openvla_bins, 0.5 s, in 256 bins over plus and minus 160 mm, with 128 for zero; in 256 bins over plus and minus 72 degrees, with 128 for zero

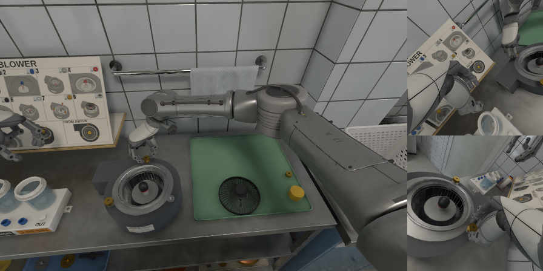R -212 80 711, 1 72 69, -93 25 -25, 17, tips 16 33 134, 26 68 135, 6 65 135, -11 44 67. L -476 37 518, 0 73 69, -25 67 -70, 40, tips 14 -22 134, 25 -79 135, 7 -79 135, -11 -43 71. Base. Camera 663, 0 -73 -69

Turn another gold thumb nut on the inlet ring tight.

129 129 128 127 169 166 5 128 128 128 128 128 128 128 128 128 128 129 124 128 128 128 128 128 128 100 128 128 128 128 128 128 128 128 128 128 128 128 128 128 128
